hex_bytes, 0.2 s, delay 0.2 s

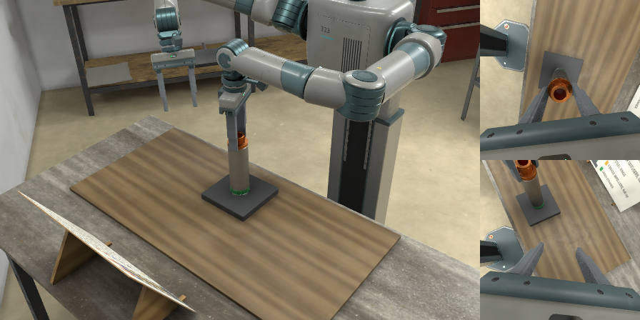R -214 776 1385, 9 92 -38, -97 -1 -25, 80. L -36 795 1206, 0 100 0, -33 0 -94, 58. Base. Camera 1913, -2 58 81, 100 4 0

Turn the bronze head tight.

80080080080080080060E7FC7FF8007FB80480D63F800800800
